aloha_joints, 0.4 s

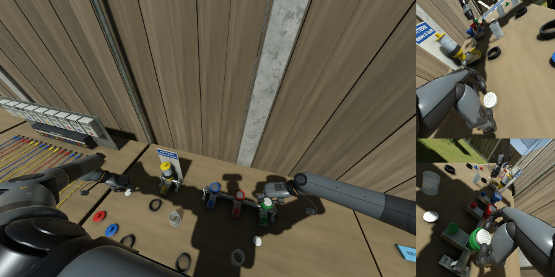R joints 58 65 -88 100 118 -34 -69, 479 -166 105, 1 3 -100, 0 100 3, 18, tips 17 22 108, 26 69 109, 6 45 65, -13 42 58. L joints 16 69 -49 44 141 -66 -120, 352 573 22, 1 -2 -100, -41 91 -2, 29, tips 18 -15 108, 27 -78 109, 6 -44 75, -13 -40 67. Torso joints 837. Base. Camera 130 24 777, 70 21 -68, 29 -96 0
[0.280, 1.198, -0.852, 0.774, 2.457, -1.155, -2.098, 0.31, 0.018, -0.015, 0.108, 0.027, -0.078, 0.109, 0.006, -0.044, 0.075, -0.013, -0.040, 0.067, 1.009, 1.130, -1.542, 1.750, 2.051, -0.591, -1.205, 0.19, 0.017, 0.022, 0.108, 0.026, 0.069, 0.109, 0.006, 0.045, 0.065, -0.013, 0.042, 0.058, 0.837, 0.000, 0.000, 0.000]

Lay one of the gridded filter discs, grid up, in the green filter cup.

[0.283, 1.196, -0.853, 0.770, 2.454, -1.157, -2.097, 0.31, 0.017, -0.015, 0.108, 0.027, -0.078, 0.109, 0.006, -0.044, 0.074, -0.013, -0.040, 0.067, 0.996, 1.115, -1.539, 1.730, 2.051, -0.590, -1.216, 0.15, 0.017, 0.024, 0.107, 0.026, 0.065, 0.108, 0.006, 0.045, 0.065, -0.013, 0.041, 0.058, 0.837, 0.000, 0.000, 0.000]
